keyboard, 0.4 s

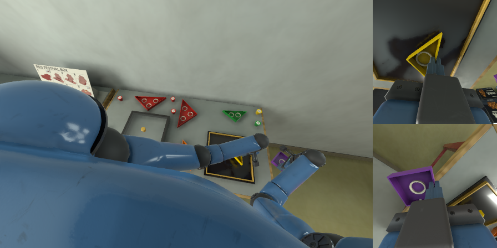R 568 779 139, 0 100 0, -75 0 -66, 2. L 358 788 223, 0 100 0, 99 0 -17, 2. Base. Camera 850, 0 87 49, 100 0 0

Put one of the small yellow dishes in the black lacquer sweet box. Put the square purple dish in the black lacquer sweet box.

R> x2 L> x2 B 0 -1 -0.1
